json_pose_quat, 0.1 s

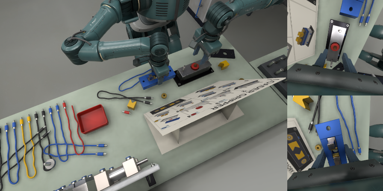R 379 -201 76, 1 0 -100, -100 -1 -1, 56. L 393 -1 128, 0 0 -100, -100 0 0, 47. Base. Camera 693 -380 667, -39 13 -91, 40 92 -4
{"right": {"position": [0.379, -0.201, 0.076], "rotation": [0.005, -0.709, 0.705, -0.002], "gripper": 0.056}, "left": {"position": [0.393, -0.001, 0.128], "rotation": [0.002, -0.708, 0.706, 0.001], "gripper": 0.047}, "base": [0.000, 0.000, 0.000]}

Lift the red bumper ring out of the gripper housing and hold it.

{"right": {"position": [0.380, -0.202, 0.054], "gripper": 0.046}, "left": {"position": [0.394, 0.000, 0.098]}}
